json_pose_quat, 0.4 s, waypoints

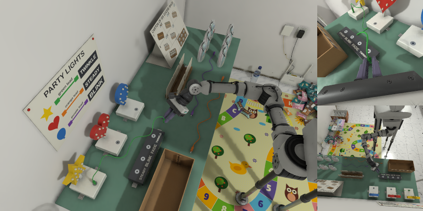R 768 -170 123, 48 54 -69, 75 -66 1, 12. Base. Camera 630 452 1105, 16 -57 -80, -96 -28 0
{"arm": {"position": [0.768, -0.170, 0.123], "rotation": [0.156, -0.836, -0.383, -0.361], "gripper": 0.012}, "base": [0.000, 0.000, 0.000]}

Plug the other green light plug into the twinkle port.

{"arm": {"position": [0.765, -0.155, 0.097], "rotation": [0.165, -0.832, -0.356, -0.392], "gripper": 0.000}}
